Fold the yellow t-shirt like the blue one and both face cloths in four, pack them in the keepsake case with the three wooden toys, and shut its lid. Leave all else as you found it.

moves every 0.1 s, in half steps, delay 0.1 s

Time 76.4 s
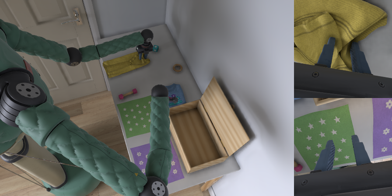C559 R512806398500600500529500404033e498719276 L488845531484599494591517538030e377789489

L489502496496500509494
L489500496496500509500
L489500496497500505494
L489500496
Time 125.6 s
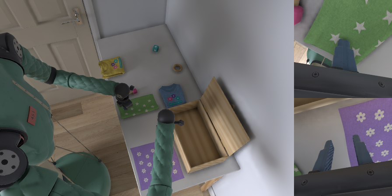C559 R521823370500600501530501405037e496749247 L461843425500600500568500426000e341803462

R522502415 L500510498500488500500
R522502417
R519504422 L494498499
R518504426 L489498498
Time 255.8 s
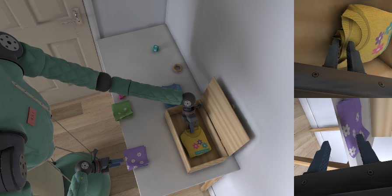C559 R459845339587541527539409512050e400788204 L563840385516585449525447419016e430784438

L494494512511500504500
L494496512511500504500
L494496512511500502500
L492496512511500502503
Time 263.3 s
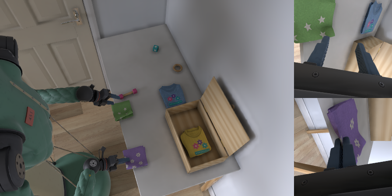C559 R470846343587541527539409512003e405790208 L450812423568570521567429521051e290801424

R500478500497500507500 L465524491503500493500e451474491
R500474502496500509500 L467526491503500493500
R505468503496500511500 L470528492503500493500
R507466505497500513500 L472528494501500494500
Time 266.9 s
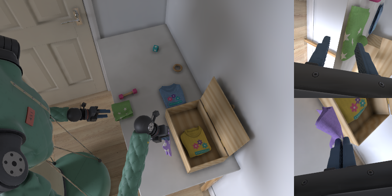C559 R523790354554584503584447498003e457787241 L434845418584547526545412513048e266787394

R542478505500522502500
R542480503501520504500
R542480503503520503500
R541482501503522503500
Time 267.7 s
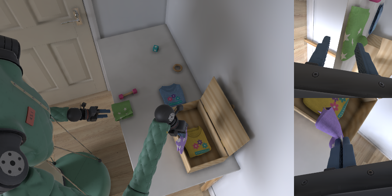C559 R543783355547587488581452467003e467786258 L434845418584547526545412513048e266787394

R536492498502522502500
R534494496500522502500
R534494496501522504500
R532496497503522503500
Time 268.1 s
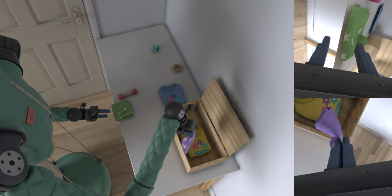C559 R551782354542589482576454454003e470785266 L434845418584547526545412513048e266787394

R530500495502520502500
R529502493500522502500e517488523
R528502496501522504500e527478510
R526504496503520503500e538466496
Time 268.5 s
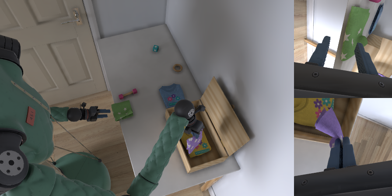C559 R559782353536590477569457441003e473783272 L434845418584547526545412513048e266787394

R525506492503520503500e540462487
R523508491503522503500e535466490
R521510493503522503500e528470498
R519512494503520503500e523476501
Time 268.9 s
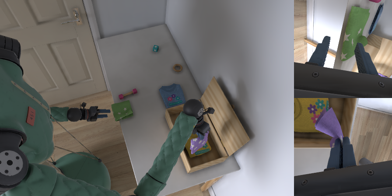C559 R565784352530592473559460430003e481776270 L434845418584547526545412513048e266787394

R517514494503520503500e519478504
R515516495501522504500e516484507
R515516495500522502500e514486509
R513520493503520503500e510490510
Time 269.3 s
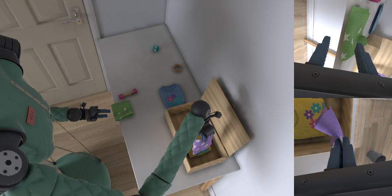C559 R569788350522593470549462421003e485771270 L434845418584547526545412513048e266787394

R511520493503520503500e508492510
R509520494503522503500e507496515
R507522494503520503500e503498516
R505522497500516502500e502500516
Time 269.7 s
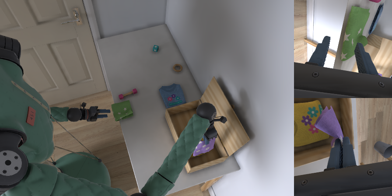C559 R572793349515594468536465414003e486770271 L434845418584547526545412513048e266787394

R503524497500512502500
R503526497500508500500
R503526495
R499528496
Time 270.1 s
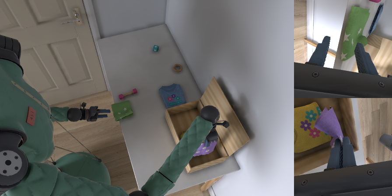C559 R574799348510594468528466410003e486771274 L434845418584547526545412513048e266787394

R500526498
R498516500
hold
hold
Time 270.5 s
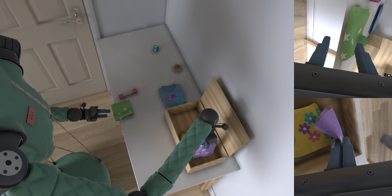C559 R574805348510594467528466410003e485773274 L434845418584547526545412513048e266787394

hold
R498496500
hold
R498494502
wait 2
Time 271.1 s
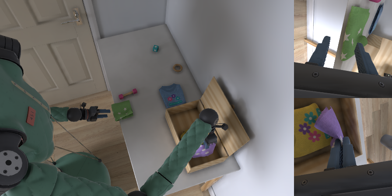C559 R574805348510594467528466410003e485773274 L434845418584547526545412513048e266787394

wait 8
R499506494
R500514490
R500518492
R499514496
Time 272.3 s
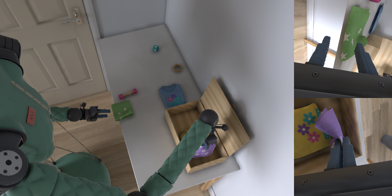C559 R574807347510594467528466410003e484773273 L434845418584547526545412513048e266787394

R497514503498500498500
R494512510
R491506523496500499500
R489500533493500497500
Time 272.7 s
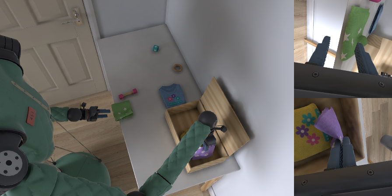C559 R574811347511594466528465411003e483774274 L434845418584547526545412513048e266787394

R489498535493500497500
R490500527493500497500
R489502525491500498500
R489502525491500498500
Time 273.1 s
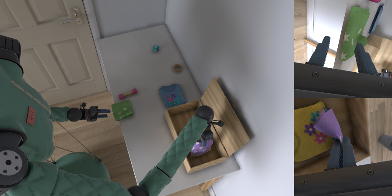C559 R572812354512592462527460413003e484774280 L434845418584547526545412513048e266787394

R489504525493500497500
R491504523493500497500
R491506523493500497500
R491506523493500497500
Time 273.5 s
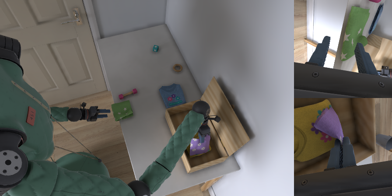C559 R570813359513589456526454415003e484774285 L434845418584547526545412513048e266787394

R492508520493500497500
R492510520493500497500
R491512523491500498500
R492512520491500498500
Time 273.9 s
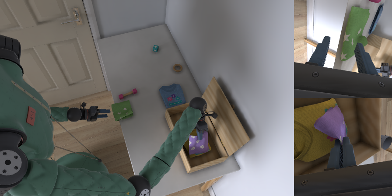C559 R569816364515586451526449418003e485773290 L434845418584547526545412513048e266787394

R492514518493500497500
R492514518493500495500
R492514518493500495500
R493516516493500497500
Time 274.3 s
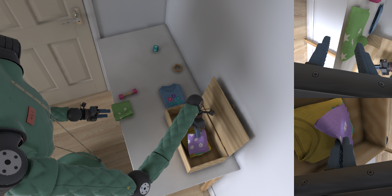C559 R568819368517583446524444421003e484773296 L434845418584547526545412514048e266787394

R495516513493500497500
R493516514493500497500
R492518512493500497500
R494518512493500497500
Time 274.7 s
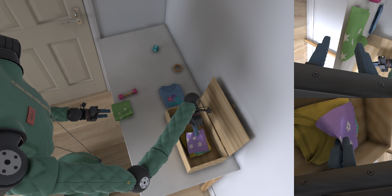C559 R567824372518579442523439424003e484773301 L434845418584547526545412514048e266787394

R496518511493500497500 L500498498
R496520509493500497500e503490530
R495520507491500498500e502490528
R495520507491500498500
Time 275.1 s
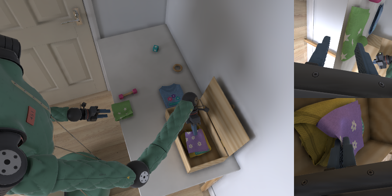C559 R566828375519575437522434428003e483773306 L434845418584547526545412514048e266787394

R493522506493500497500
R497518503495500497500
R498512500496500499500
R498502500
